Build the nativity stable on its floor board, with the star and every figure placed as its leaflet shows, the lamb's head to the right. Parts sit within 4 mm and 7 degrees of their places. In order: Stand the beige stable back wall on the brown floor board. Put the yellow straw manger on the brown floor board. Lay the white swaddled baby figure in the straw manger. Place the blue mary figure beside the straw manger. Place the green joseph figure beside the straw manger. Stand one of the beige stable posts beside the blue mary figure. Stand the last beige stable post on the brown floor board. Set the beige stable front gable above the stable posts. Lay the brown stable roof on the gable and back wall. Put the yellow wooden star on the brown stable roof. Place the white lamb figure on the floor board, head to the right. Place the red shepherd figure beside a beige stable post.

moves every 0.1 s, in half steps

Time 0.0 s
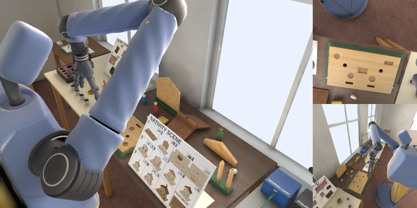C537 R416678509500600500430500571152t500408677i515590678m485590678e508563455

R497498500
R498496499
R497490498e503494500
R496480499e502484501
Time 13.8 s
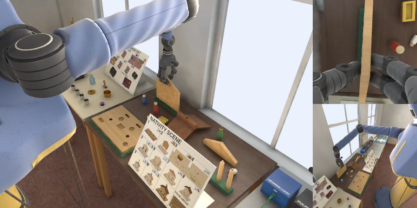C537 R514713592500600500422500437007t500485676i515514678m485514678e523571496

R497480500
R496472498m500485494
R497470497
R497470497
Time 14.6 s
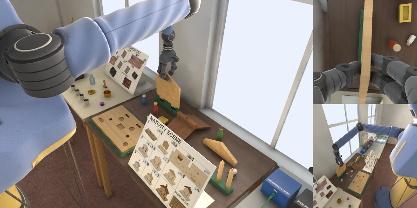C537 R514706592500600500423500437006t500485676i515514678m485514678e524566494

hold
hold
R494494500
R492492500
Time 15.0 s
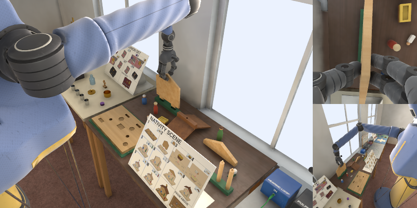C537 R514706592500600500423500437006t500485676i515514678m485514678e524566494

hold
hold
hold
R494478497
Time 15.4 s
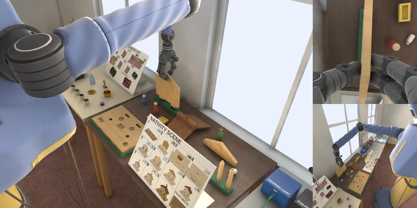C537 R514705592500600500423500437006t500485676i515514678m485514678e524566494

R489458494
R476444484
R460440469
R443446455e515462478
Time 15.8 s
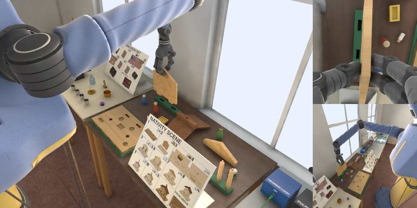C537 R509695588500600500423501437006t500485676i515514678m485514678e527558490

R428456444e515468478
R417470438499502501500e513474479
R412480437
R411492435497500503500
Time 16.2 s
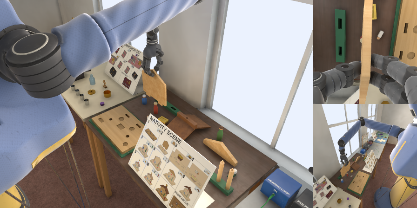C537 R490688574500600501422501437006t500485676i515514678m485514678e530551484

R413506434
R414520433497502503500e506514497
R417530433
R422536436496500501500
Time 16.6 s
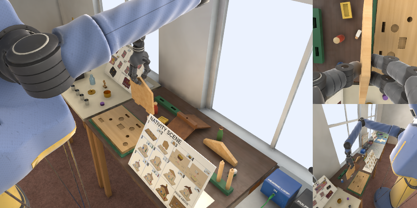C537 R473693559499600500422500438006t500485676i515514678m485514678e532553483

R428540442
R440540455499500501500
R456538468499502501500
R475530482e496526510
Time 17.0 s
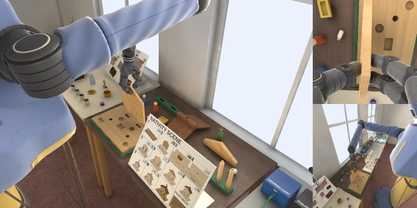C537 R462702550499600499421498438006t500485676i515514678m485514678e531560486

R486524491e496516507
R492512497
hold
hold
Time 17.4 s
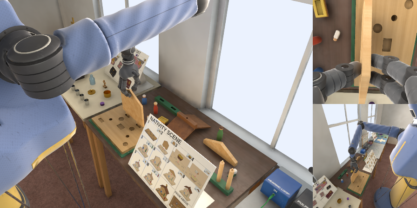C537 R461705549499600499421498439006t500485676i515514678m485514678e530562487

hold
hold
R497500503500498503500
R497502503498498504500
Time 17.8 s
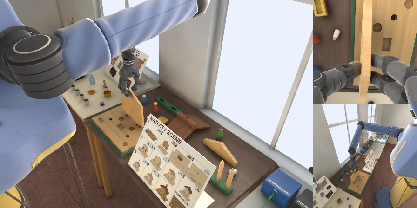C537 R461706550498600499422497438006t500485676i515514678m485514678e531563487

R499502501
hold
R497496500
hold
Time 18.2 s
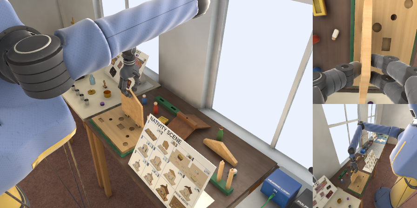C537 R461706550496600498422496438006t500485676i515514678m485514678e531563487

hold
R497502500
R497506500
R497508500
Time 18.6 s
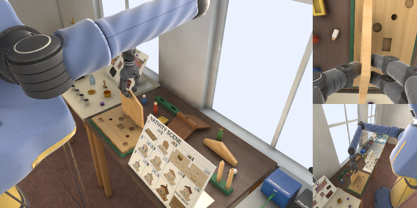C537 R461707550497600498422496438006t500485676i515514678m485514678e531564487

R496508498
hold
Rt500519491m500484493
hold
R497496500
R497498500
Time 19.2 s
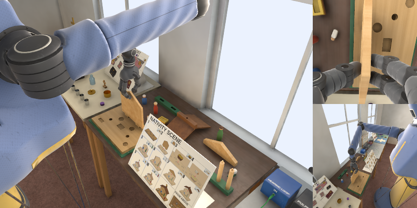C537 R461709550497600498422496438006t500485676i515514678m485514678e531565487

R497506500
R497512500
R497512500
R497508500501500501500
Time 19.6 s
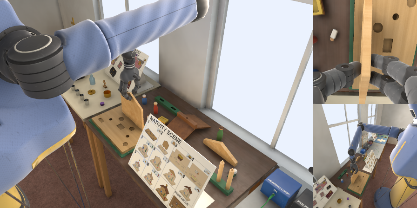C537 R461711550496600498422496438006t500485676i515514678m485514678e530567487

hold
R497498500500500500500
hold
hold
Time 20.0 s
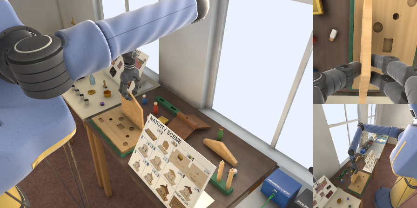C537 R461712550496600498422495438006t500485676i515514678m485514678e531568487

Rt500516493i500487495m500486494
Rt500512495i500491497m500490496
Rt500504499i500497499m500497499
Rt500499500i500501500m500501500
Rt500498500i500502500m500502500
Rt500497500i500503500m500503500
Rt500496500i500504500m500504500
Rt500493500i500506500m500506500
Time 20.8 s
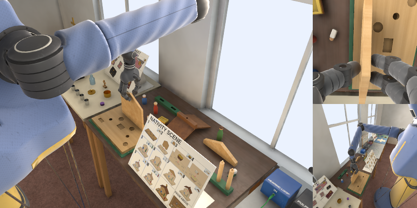C537 R461712550496600498422495438012t500482676i515517678m485517678e531568487

Rt500495500
hold
Rt500499500
hold
hold
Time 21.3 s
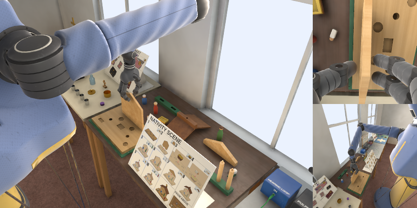C537 R461712550496600498422495438023t500476676i515522678m485522678e531568487

R497478497
R499458493500498500500t500497500i500503500m500503500
R500442483501496499500
R503438475500494497500t500496500i500504500m500504500e515452478
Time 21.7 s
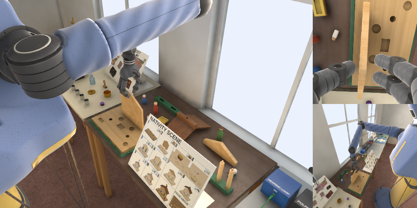C537 R461703547496600499423497436028t500474676i515525678m485525678e533563484

R516444474499492499500t500497500i500503500m500503500e515454475
R530458480499492499500t500496500i500504500m500504500e521468469
R553472491500494497500t500496500i500504500m500504500e525476462
R571480502501492499500t500496500i500504500m500504500e525478460
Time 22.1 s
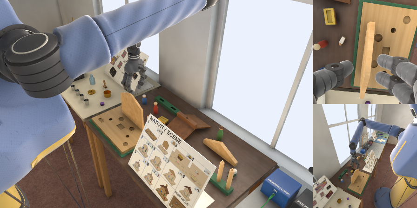C537 R471695544498600499427498432037t500470676i515529678m485529678e537554478

R579500505501490499500t500495500i500505500m500505500
R580516506500492497500
R573538505500492497500t500495500i500505500m500505500
R564554506503490497500
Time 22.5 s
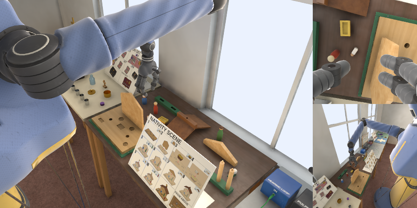C537 R488701546499600499432499427047t500464677i515534678m485534678e542555471

R558568506t500497500i500503500m500503500
R555576508500496497500i500502500m500502500e508550500
R551586510e501558510
R546592511501500499500e501564507
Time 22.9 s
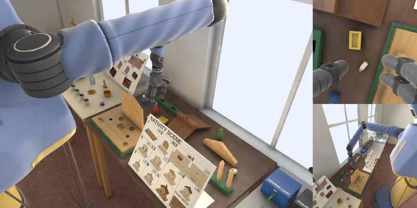C537 R500719548499600499434499425051t500462677i515536678m485536678e543565471

R538594511e503572506
R528590509
R517578506e506598489
R507568502e511608476
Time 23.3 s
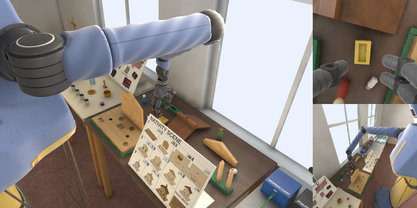C537 R506738550499600499434499425052t500462677i515536678m485536678e543582472

R504546499e505572485
R499528501
R494514500
hold
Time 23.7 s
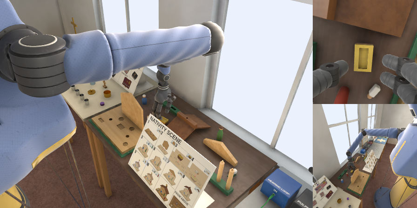C537 R507744550499600500434499425052t500462677i515536678m485536678e544592470

hold
hold
hold
hold
R499496501
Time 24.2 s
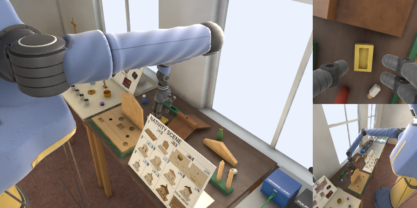C537 R507744550500600500434500425052t500462677i515536678m485536678e544592470

hold
hold
hold
R500514497
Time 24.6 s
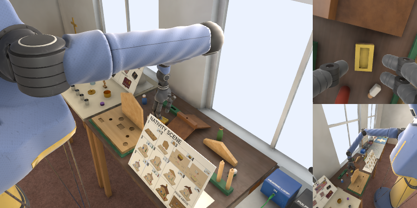C537 R507744550500600500434500425052t500462677i515536678m485536678e544592470

R500530494501498499500
R499538496
R497536497
R499530499
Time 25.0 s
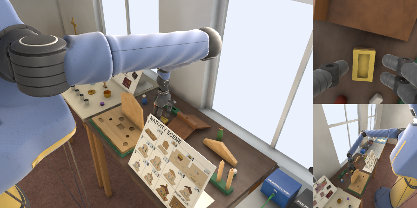C537 R507753549500600500434500425052t500462677i515536678m485536678e543597470

R499520499
R497510497
hold
hold
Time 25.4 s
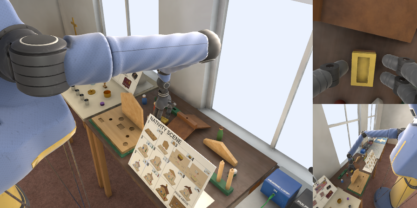C537 R507755549500600500434500425052t500462677i515536678m485536678e542600471

Rt500504500i500496500m500495500
Rt500505500i500495500
Rt500505500i500495500m500495500
Rt500505500i500495500m500495500
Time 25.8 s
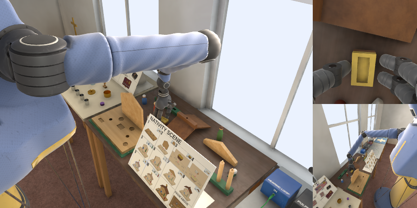C537 R507755549500600500434500425042t500467676i515532678m485532678e542600470

Rt500505500i500495500m500495500
Rt500505500i500495500m500495500
Rt500505500i500495500m500495500
Rt500500501i500495500m500495500
Rt500503499i500498499m500498499
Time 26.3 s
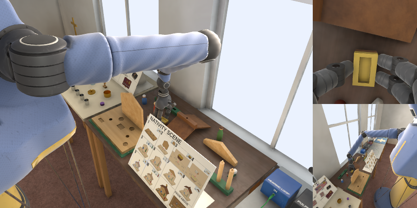C537 R507755549500600500434500425033t500471677i515527679m485527679e542600470

Rt500508497i500494498m500494498
Rt500514495i500491497m500492497
Rt500514495i500490497m500490497
R497494500t500514496i500489497m500489497
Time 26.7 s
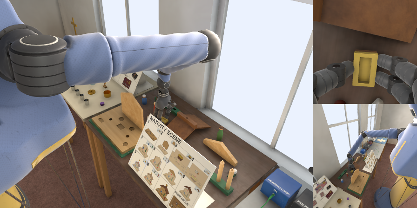C537 R507755549500600500434500425031t500473676i515527678m485526678e542600470

R497484500
R497474500
R497472500
R496476498
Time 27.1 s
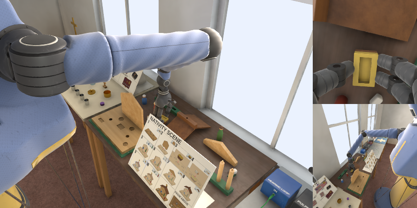C537 R507751549500600501434500425031t500473676i515527678m485526678e543597470

R497486500
hold
hold
R496478498
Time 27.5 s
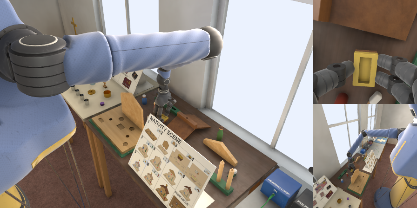C537 R507750549500600500434500425031t500473676i515527678m485526678e544596470

R496454496e507472496
R493430484e516454485
R489414469499502501500e523444472
R484410452499504501500
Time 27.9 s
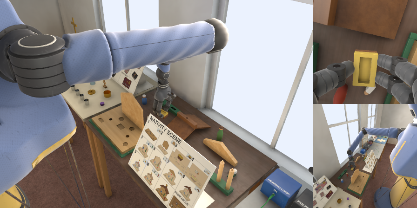C537 R507736546500600501434501425031t500473676i515527678m485526678e547586465

R479414437497504500500
R472420430497504500500
R464424427
R451426436499504501500e515456466
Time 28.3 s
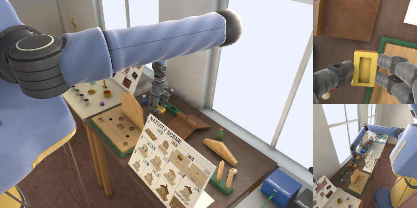C537 R502719531501600501432501427031t500473676i515527678m485526678e554576454

R436424447
R423432460497504500500
R412444468497504500500
R402464472497504500500
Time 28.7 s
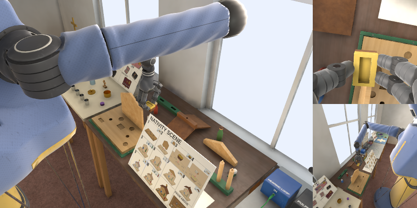C537 R486704522501600501430501429031t500473676i515527678m485526678e554568454

R396480472497504500500e476498547
R392494473e469504560
R392504473499504501500e464520561
R393516477499504501500e459532567
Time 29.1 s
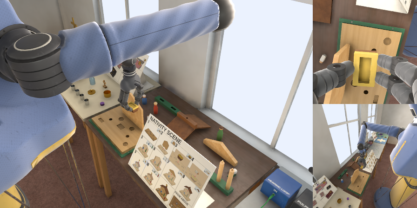C537 R464702516501600500428501431031t500473676i515527678m485526678e547568467

R397526482499504501500e454534571
R412530498e454538565
R429540512499502501500
R453550526499504501500
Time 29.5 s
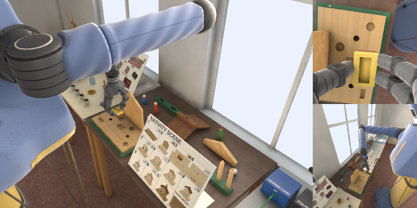C537 R445710515500600499426500433031t500473676i515527678m485526678e536577482

R473552542
R494564555500502500500
R505572564501504499500e481550518
R511578561e483550514
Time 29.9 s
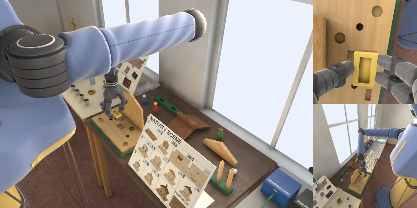C537 R443724526501600499424499435031t500473676i515527678m485526678e530588488

R510580551503502500500e486554508
R508572534503504500500
R505560520
R501542510
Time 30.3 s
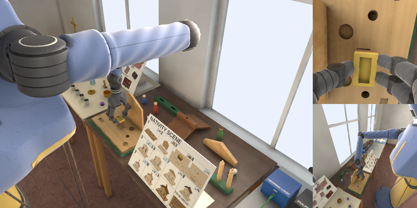C537 R444739534500600498423499436031t500473676i515527678m485526678e526599490

R500528503
R497514500
hold
hold
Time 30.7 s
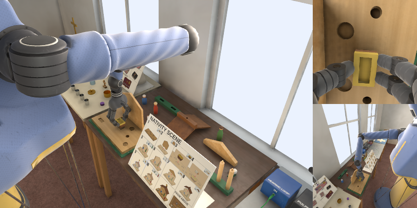C537 R445745535500600499423500436031t500473676i515527678m485526678e525602490

hold
R499504501
R497512503
R497516503
R497514503
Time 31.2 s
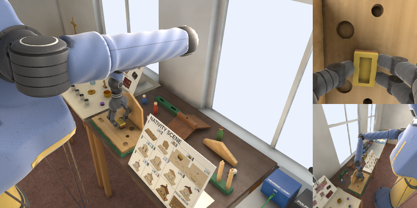C537 R445747535500600499423500436031t500473676i515527678m485526678e525603490

R497514500501500501500
R497512497
R499506499
hold
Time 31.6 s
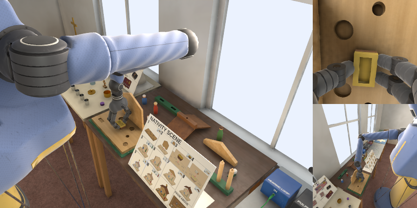C537 R445750535500600500423500436031t500473676i515527678m485526678e525606490

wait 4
Rt500511496i500490497m500490497
Rt500508497i500493498m500493498
Rt500503499i500497499m500498499
Rt500499500i500501500m500501500
R497498500499500499500t500498500i500502500m500502500
Rt500497500i500503500m500503500
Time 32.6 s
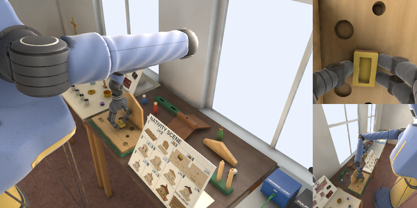C537 R444750535500600500423500436034t500471676i515528678m485528678e525606490

Rt500496500i500504500m500504500
R499498499t500494500i500506500m500506500
Rm500505500
hold
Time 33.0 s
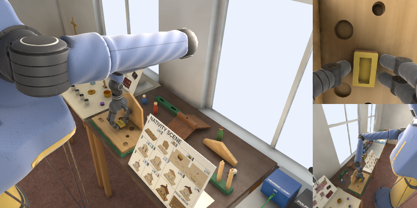C537 R444750535500600499423500436045t500465676i515533678m485533678e525606490

hold
hold
hold
R497480497
R496460496500494500500e508466500
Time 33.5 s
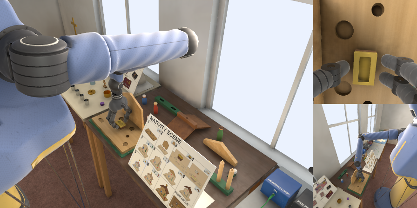C537 R445747535500600500423500436048t500464676i515535678m485534678e525605490

R495444489500482500500
R489438480500472500500i500499500m500499500
R485438467500464500500t500501500
R484440457497462500500t500501500
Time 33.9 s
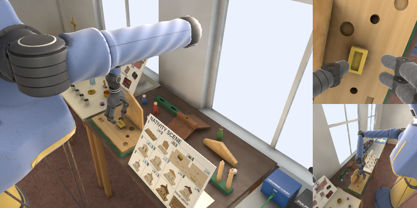C537 R443734530500600500440500420047t500465676i515534678m485534678e527594490

R487444452497462500500t500504499i500497499m500497499
R494444453500462500500t500501500i500499500m500499500
R508442459500462500500e523440481
R523438469497462500500
